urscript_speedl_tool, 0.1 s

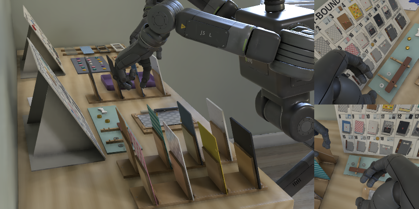R -17 316 1322, 39 73 -55, -92 32 -22, 26, tips 15 26 124, 24 67 125, 6 67 125, -10 40 66, -21 39 60. L -57 343 1142, 11 96 25, 97 -5 -23, 21, tips 16 -30 123, 24 -67 125, 6 -66 124, -10 -40 65, -21 -39 59. Base. Camera 531, 0 33 94, 100 0 0

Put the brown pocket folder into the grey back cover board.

speedl(in_tool([0.004, -0.002, 0.003, 0.00, 0.00, 0.00]), a=5) # right
rq_move(186) # right
set_thumb([0.000, 0.000, 0.000]) # right
set_index([0.000, 0.000, 0.000]) # right
set_middle([0.000, 0.000, 0.000]) # right
set_ring([0.000, 0.000, 0.000]) # right
set_little([0.000, 0.000, 0.000]) # right
speedl(in_tool([-0.262, -0.035, -0.051, 0.07, 0.22, -0.99]), a=5) # left
rq_move(188) # left
set_thumb([0.000, 0.000, 0.000]) # left
set_index([0.000, 0.000, 0.000]) # left
set_middle([0.000, 0.000, 0.000]) # left
set_ring([0.000, 0.000, 0.000]) # left
set_little([0.000, 0.000, 0.000]) # left
set_base([0.000, 0.000, 0.00])
